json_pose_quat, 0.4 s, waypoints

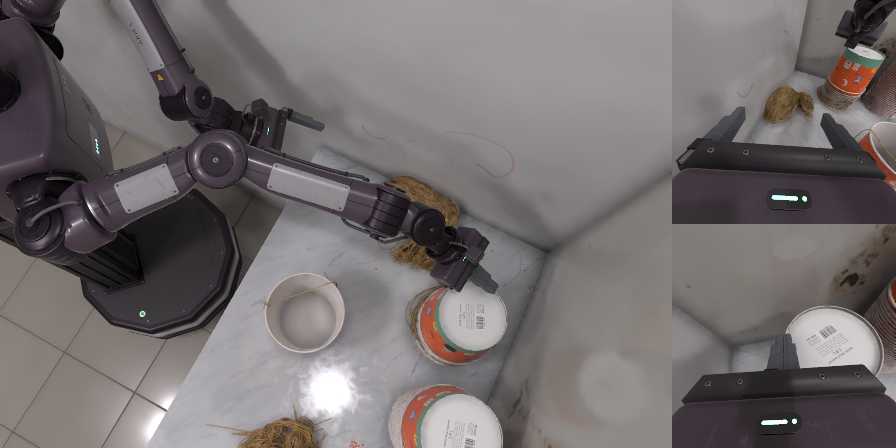R 779 -514 238, 54 -61 -59, -77 -63 -5, 0. L 540 -147 244, 82 -40 -41, -43 -90 3, 110. Camera 439 -616 1262, 9 29 -95, 95 -30 0
{"right": {"position": [0.779, -0.514, 0.238], "rotation": [0.173, 0.800, -0.391, 0.420], "gripper": 0.000}, "left": {"position": [0.540, -0.147, 0.244], "rotation": [0.132, 0.821, -0.179, 0.527], "gripper": 0.110}}

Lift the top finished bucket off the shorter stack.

{"right": {"position": [0.755, -0.496, 0.239], "rotation": [0.074, 0.867, -0.199, 0.450]}, "left": {"position": [0.540, -0.146, 0.244]}}
